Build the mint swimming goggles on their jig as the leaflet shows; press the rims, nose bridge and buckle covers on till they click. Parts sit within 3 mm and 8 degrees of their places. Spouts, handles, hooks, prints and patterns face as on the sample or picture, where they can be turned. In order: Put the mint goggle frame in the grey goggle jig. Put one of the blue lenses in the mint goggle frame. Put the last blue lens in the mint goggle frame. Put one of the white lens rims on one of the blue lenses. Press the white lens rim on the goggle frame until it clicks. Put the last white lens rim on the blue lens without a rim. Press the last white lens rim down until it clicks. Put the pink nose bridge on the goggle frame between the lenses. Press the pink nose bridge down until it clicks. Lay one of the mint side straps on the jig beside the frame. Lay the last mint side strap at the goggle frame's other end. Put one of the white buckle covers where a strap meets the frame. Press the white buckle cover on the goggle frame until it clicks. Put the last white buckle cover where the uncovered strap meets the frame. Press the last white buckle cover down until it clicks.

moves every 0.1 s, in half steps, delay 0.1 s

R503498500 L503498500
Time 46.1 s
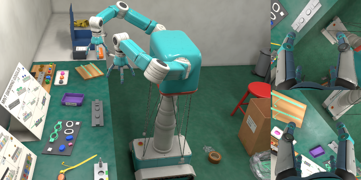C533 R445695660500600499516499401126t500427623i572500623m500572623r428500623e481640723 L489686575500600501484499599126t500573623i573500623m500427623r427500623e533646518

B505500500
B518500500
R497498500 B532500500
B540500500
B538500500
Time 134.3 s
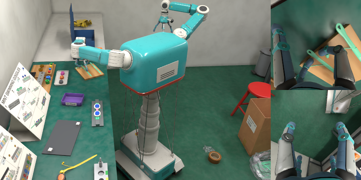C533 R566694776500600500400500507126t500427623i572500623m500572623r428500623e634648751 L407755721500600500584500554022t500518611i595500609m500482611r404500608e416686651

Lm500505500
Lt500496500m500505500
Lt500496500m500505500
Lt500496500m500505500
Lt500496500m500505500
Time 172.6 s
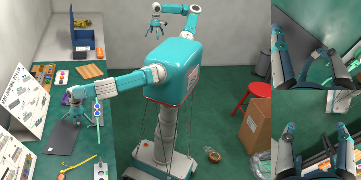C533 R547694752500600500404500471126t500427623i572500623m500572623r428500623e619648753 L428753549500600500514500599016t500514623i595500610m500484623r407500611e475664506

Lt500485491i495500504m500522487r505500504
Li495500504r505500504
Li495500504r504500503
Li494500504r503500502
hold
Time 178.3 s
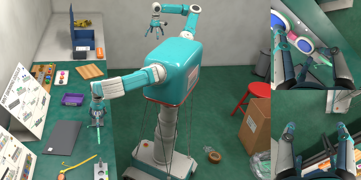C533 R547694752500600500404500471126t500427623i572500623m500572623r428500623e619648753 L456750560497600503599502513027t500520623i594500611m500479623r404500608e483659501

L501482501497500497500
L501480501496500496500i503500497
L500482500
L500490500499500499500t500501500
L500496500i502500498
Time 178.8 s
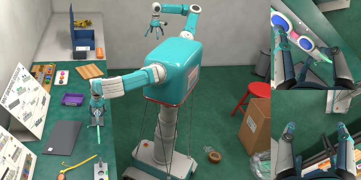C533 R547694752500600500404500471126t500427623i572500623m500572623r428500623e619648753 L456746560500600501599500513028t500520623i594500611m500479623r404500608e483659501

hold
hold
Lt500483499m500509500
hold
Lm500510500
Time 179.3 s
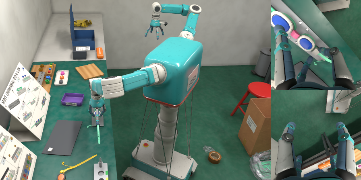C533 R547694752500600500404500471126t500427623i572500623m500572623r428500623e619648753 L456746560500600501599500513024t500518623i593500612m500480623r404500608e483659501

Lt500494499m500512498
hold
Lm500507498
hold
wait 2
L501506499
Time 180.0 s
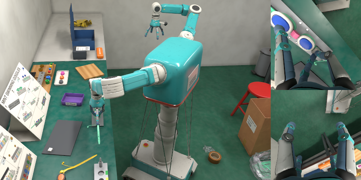C533 R547694752500600500404500471126t500427623i572500623m500572623r428500623e619648753 L456746560500600501599500513000t500505622i593500612m500494623r404500608e483659501

L501514499
L500516500
L500518500t500498499m500504498
L500522500t500497498m500505497
L501524499t500497498m500507496
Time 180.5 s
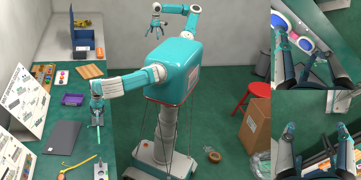C533 R547694752500600500404500471126t500427623i572500623m500572623r428500623e619648753 L456748560499600501599501513000t500504621i593500612m500495621r404500608e483660501

L501524499t500497499m500508496
L501522499m500510496
L501514499t500496500m500511496
L501504499
L501496499499500499500
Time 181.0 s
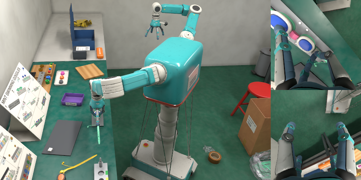C533 R547695752500600500404500471126t500427623i572500623m500572623r428500623e619648753 L456747560499600501599501513000t500504622i593500612m500495622r404500608e483660501

L501490499t500500499i501500499m500501499
L501490499
L500492500t500499499
hold
L500496500
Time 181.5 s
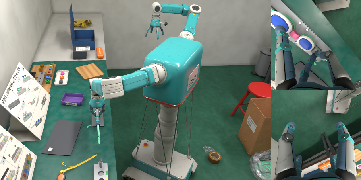C533 R547694752500600500404500471126t500427623i572500623m500572623r428500623e619648753 L456746560500600500599500513000t500505622i591500613m500494622r404500608e483659501

hold
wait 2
L494490492500496500500t500511501i503500497m500490501
L485484481500490500500t500518501m500483501
L469482460500480500500
L451484441500472500500
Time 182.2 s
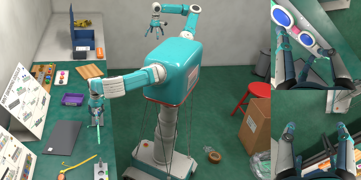C533 R547694752500600500404500471126t500427623i572500623m500572623r428500623e619648753 L454744557500600500598500518019t500517623i591500613m500485623r404500608e484658500

L439490428500462500500
L434494421500454500500
L433498416499450501500
L431498415499448501500
L431498415500446500500
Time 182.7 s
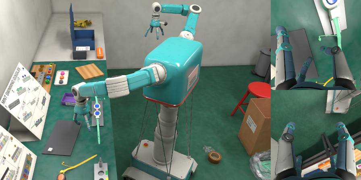C533 R547694752500600500404500471126t500427623i572500623m500572623r428500623e619648753 L436742537500600500584500555032t500523623i591500613m500477623r404500608e489656498

L431498418500446500500
L431498418499446501500
L433498419499448501500
L433498416499450501500e465518520
L431498418499454501500
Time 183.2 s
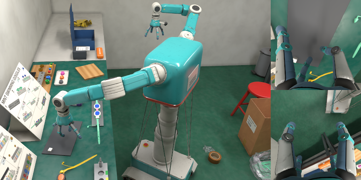C533 R547694752500600500404500471126t500427623i572500623m500572623r428500623e619648753 L418743515500600501547499588032t500523623i591500613m500477623r404500608e484660500

L433502422499460501500
L443512426499468501500
L458518445499482501500
L475520469
L488512486
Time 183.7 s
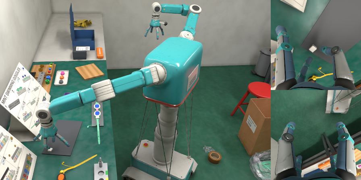C533 R547694752500600500404500471126t500427623i572500623m500572623r428500623e619648753 L403746498500600501521499598032t500523623i591500613m500477623r404500608e472669508

hold
L500498497
hold
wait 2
L501506501500498500500
L501514501
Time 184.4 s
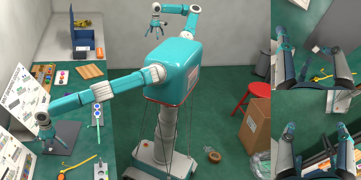C533 R547694752500600500404500471126t500427623i572500623m500572623r428500623e619648753 L402747497500600500521500598032t500523623i591500613m500477623r404500608e470672510

L500524500
L500526500
L500518500
L500508500
hold
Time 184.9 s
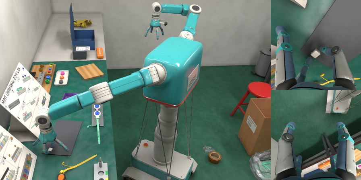C533 R547694752500600500404500471126t500427623i572500623m500572623r428500623e619648753 L402753497500600500520500598032t500523623i591500613m500477623r404500608e469675511

hold
hold
Lt500495500i506500495m500505500
hold
Lt500494500m500505500
Lt500494500m500505500
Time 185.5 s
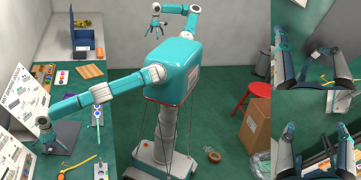C533 R547694752500600500404500471126t500427623i572500623m500572623r428500623e619648753 L402754497500600500520500598026t500520623i594500611m500480623r404500608e468675511

Lt500495500i501500499m500505500
Lt500494500m500505500
L501498499t500496498m500505498
Lt500491494i498500502m500514492r502500502
Lt500486490i495500504m500522486r504500504
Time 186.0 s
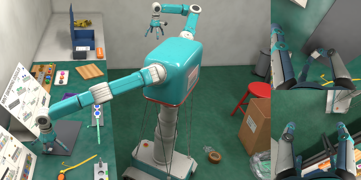C533 R547694752500600500404500471126t500427623i572500623m500572623r428500623e619648753 L402753497500600500520500598017t500514624i596500609m500484624r404500608e468675511

Lt500485491m500523486r505500504
Lt500484491i495500504m500521487r505500504
Lt500485492i495500504r505500504
Li495500504r505500504
Li494500504r506500504
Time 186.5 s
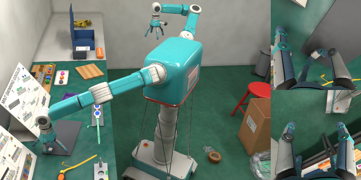C533 R547694752500600500404500471126t500427623i572500623m500572623r428500623e619648753 L402754497500600500520500598015t500514623i590500614m500485622r410500614e469675511

Li494500504r506500504
Li503500497r496500497
hold
Li506500496
Li508500494r496500496
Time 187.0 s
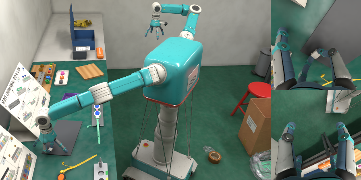C533 R547694752500600500404500471126t500427623i572500623m500572623r428500623e619648753 L402754497500600500520500598015t500514623i588500615m500485622r410500614e468675511

Li507500495r496500497
Li503500497r496500496
Li503500497r495500495
hold
hold
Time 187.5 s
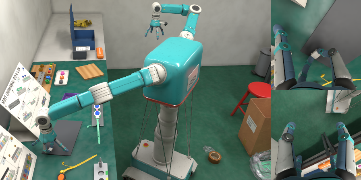C533 R547694752500600500404500471126t500427623i572500623m500572623r428500623e619648753 L402754497500600500520500598015t500514623i593500611m500485622r406500611e468675511

hold
L500486500
L501470501500498500500
L509450514500494500500
L517440532500486500500
L529456560499472501500
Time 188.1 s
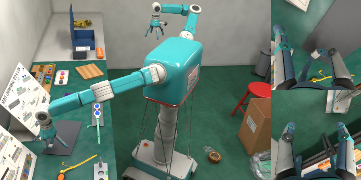C533 R547694752500600500404500471126t500427623i572500623m500572623r428500623e619648753 L403746499500600500517500598015t500514623i593500611m500485622r406500611e470671510

L542482582499460501500
L548498593501452501500
L547500597501446501500
L548500598500440503500
L549500597500438503500
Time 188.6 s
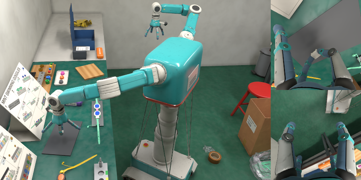C533 R547694752500600500404500471126t500427623i572500623m500572623r428500623e619648753 L414743522499600499477500597015t500514623i593500611m500485622r406500611e479662504

L548500596501436501500
L546500594501434501500
L546500594501434501500e485496513
L548500596500434500500
L547500597500434500500
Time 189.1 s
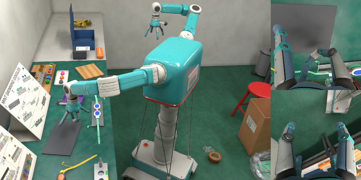C533 R547694752500600500404500471126t500427623i572500623m500572623r428500623e619648753 L427743547498600499427500568015t500514623i594500611m500485622r406500611e479660504

L548500596500434500500
L546498594499436501500
L546498594499440501500
L547500597501442501500e455508551
L548500596500446500500e454506556
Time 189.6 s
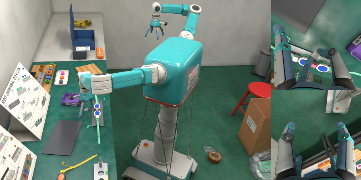C533 R547694752500600500404500471126t500427623i572500623m500572623r428500623e619648753 L438744570499600497403500523015t500514623i594500611m500485622r406500611e469662512

L545500593500454500500e454508561
L540500583500464500500
L532500562500478500500
L522498542
L511496521
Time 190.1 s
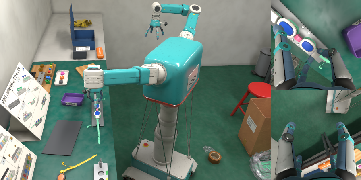C533 R547694752500600500404500471126t500427623i572500623m500572623r428500623e619648753 L450744594501600496401500486015t500514623i594500611m500485622r406500611e458664528

L505496507
hold
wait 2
L503506500
L504514501500500503500
L503518500
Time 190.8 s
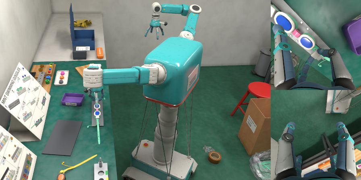C533 R547694752500600500404500471126t500427623i572500623m500572623r428500623e619648753 L451745596501600497401500485015t500514623i594500611m500485622r406500611e457665530

L503516500
L501514499
L501510499
L501506499
hold
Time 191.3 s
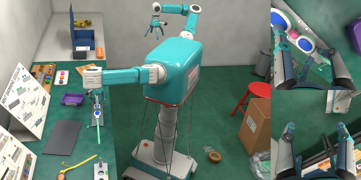C533 R547694752500600500404500471126t500427623i572500623m500572623r428500623e619648753 L451749596499600496401499485015t500514623i594500610m500485622r406500611e456668531

hold
hold
hold
Lt500492496i502500499m500511494r498500499
Lt500499500i501500500m500501500r499500500
Lt500502500m500499500
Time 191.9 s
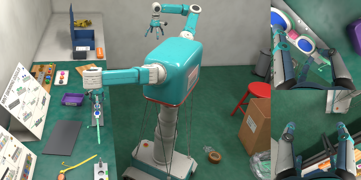C533 R547694752500600500404500471126t500427623i572500623m500572623r428500623e619648753 L451750596499600496401499485016t500514623i595500610m500485622r406500610e456668531

Lt500503500m500498500
Lt500504500m500497500
Lt500503500m500497500
L500498500t500503500
Li502500498m500498500r498500498
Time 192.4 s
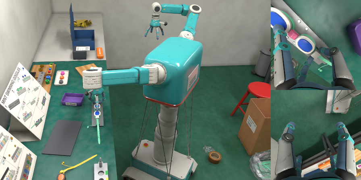C533 R547694752500600500404500471126t500427623i572500623m500572623r428500623e619648753 L451750596499600496401499485024t500519623i594500611m500482623r407500611e456668531

Lm500498500r497500498
Lt500501500r497500497
L501494499i503500497
L501486499503500500500
L501482499
L501480499506500500500i502500498
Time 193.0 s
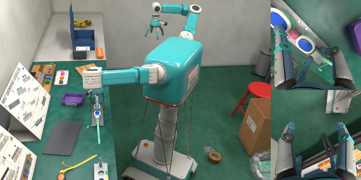C533 R547694752500600500404500471126t500427623i572500623m500572623r428500623e619648753 L451749596499600497401499485028t500521623i593500611m500479623r405500609e457667530

L501484499
L501490499503500500500
Li502500498
hold
Li502500498
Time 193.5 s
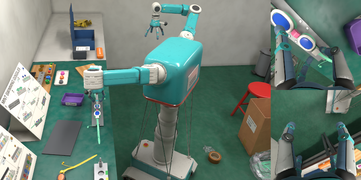C533 R547694752500600500404500471126t500427623i572500623m500572623r428500623e619648753 L451746596500600500401500485028t500521623i592500612m500479623r404500609e458666528

Lt500483498m500509500
hold
Lm500509500
Lt500494499m500511498
Lm500510498
hold
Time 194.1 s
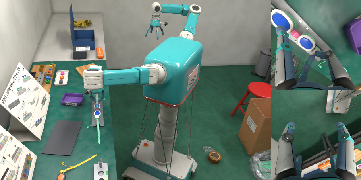C533 R547694752500600500404500471126t500427623i572500623m500572623r428500623e619648753 L451746596500600500401500485004t500505621i591500613m500488623r404500609e458666528

hold
hold
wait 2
L500506500
L500514500
L501516499
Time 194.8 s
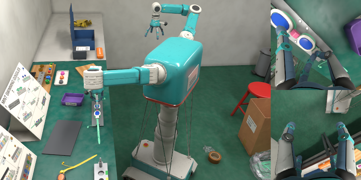C533 R547694752500600500404500471126t500427623i572500623m500572623r428500623e619648753 L451747596500600500401500485000t500505622i591500613m500494622r404500609e458666529

L500520497t500498499m500504498
L500524497m500506497
L500528497t500497499m500508497
L501526499t500496499m500509497
L501524499m500510496
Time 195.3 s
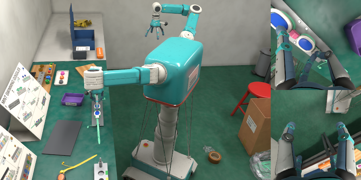C533 R547694752500600500404500471126t500427623i572500623m500572623r428500623e619648753 L451747596499600500401499485000t500504621i591500613m500495621r404500609e458667529

L501516499m500512496
L501508499
L501500499
L500492497t500499499i501500499m500500499
L500492497
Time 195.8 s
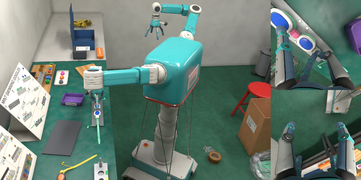C533 R547694752500600500404500471126t500427623i572500623m500572623r428500623e619648753 L451747596499600500401499485000t500505623i591500613m500496623r404500609e458667529

Li501500499
L501496501
L500496500
hold
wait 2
L500492508500496500500t500511501i504500497m500490501
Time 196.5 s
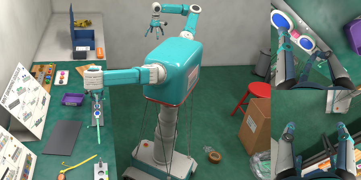C533 R547694752500600500404500471126t500427623i572500623m500572623r428500623e619648753 L451746596500600500401500485000t500505622i588500615m500494622r404500609e458666528

L498488517500492500500t500515501m500486501
L496486528500482500500t500513501
L493490537500472500500i503500497e484498535
L490494543500466500500i503500497e483498539
L489498544500464500500i503500497
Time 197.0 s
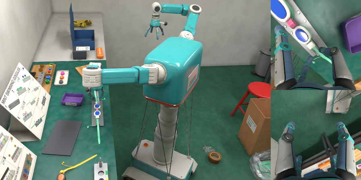C533 R547694752500600500404500471126t500427623i572500623m500572623r428500623e619648753 L450744602500600500405500470025t500519623i592500613m500481623r404500609e456666533

L489500544500464500500
L489502544501468501500i504500497
L492514539501480501500
L494528527
L499536513i503500497
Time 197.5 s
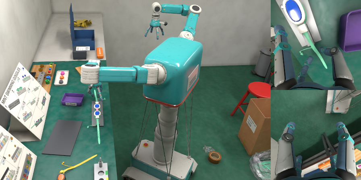C533 R547694752500600500404500471126t500427623i572500623m500572623r428500623e619648753 L447746613500600500415500447026t500520623i593500612m500480623r404500609e452668544

L503534503i503500497
L507518501
L511504500i502500498
L513498501
L510498501
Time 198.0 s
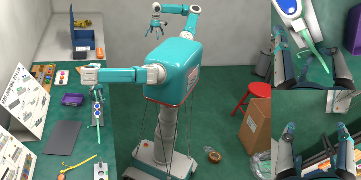C533 R547694752500600500404500471126t500427623i572500623m500572623r428500623e619648753 L448752615500600500416500446026t500520623i593500611m500480623r404500609e451673547

Li502500498
hold
Li502500498
Li502500498
Li502500498
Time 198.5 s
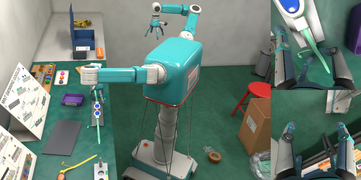C533 R547694752500600500404500471126t500427623i572500623m500572623r428500623e619648753 L449752615500600500416500446026t500520623i592500612m500480623r404500609e451673547

Li502500498
hold
L504498498
L507498498i504500497
L508498500
L507498501
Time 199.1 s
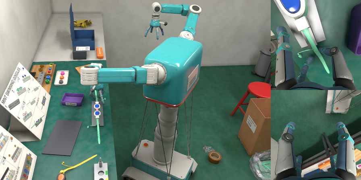C533 R547694752500600500404500471126t500427623i572500623m500572623r428500623e619648753 L449753615500600500415500447026t500520623i590500614m500480623r404500609e451673547

Li503500497
Li503500497
Li503500497
Li502500498
L501494499t500504500m500496500
L501486499t500512500m500488500
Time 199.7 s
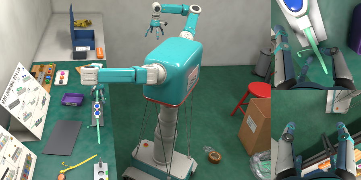C533 R547694752500600500404500471126t500427623i572500623m500572623r428500623e619648753 L450753615500600500416500446026t500520623i593500612m500480623r404500609e451673548

L500474500t500520500i502500498m500480500
L501452499t500523500i504500496m500476500
L501432493
L502416483e513452474
L503412470e518448465
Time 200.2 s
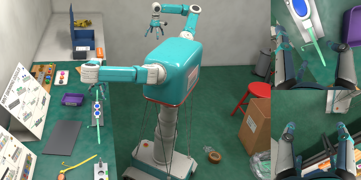C533 R547694752500600500404500471126t500427623i572500623m500572623r428500623e619648753 L450741614500600500415500447076t500545623i592500612m500456624r404500609e451668545

L504416466
L504424466
L503444473
L502462483
L501482493
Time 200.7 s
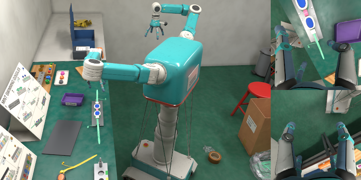C533 R547694752500600500404500471126t500427623i572500623m500572623r428500623e619648753 L451723606500600500415500447080t500547623i592500612m500453623r404500609e457657535

L500492497
hold
L501498499500498500500
hold
hold
hold
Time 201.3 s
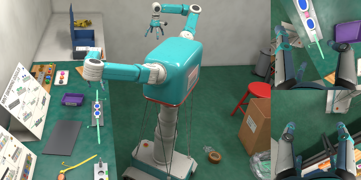C533 R547694752500600500404500471126t500427623i572500623m500572623r428500623e619648753 L451721606500600500416500446080t500547623i592500612m500453623r404500609e457656534

hold
hold
hold
hold
hold
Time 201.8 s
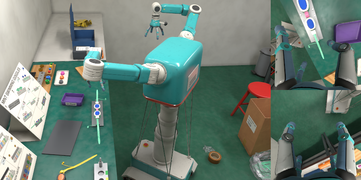C533 R547694752500600500404500471126t500427623i572500623m500572623r428500623e619648753 L451721606500600500416500446080t500547623i592500612m500453623r404500609e457656534

hold
hold
hold
hold
hold
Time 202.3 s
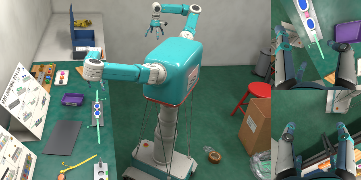C533 R547694752500600500404500471126t500427623i572500623m500572623r428500623e619648753 L451721606500600500416500446080t500547623i592500612m500453623r404500609e457656534

done
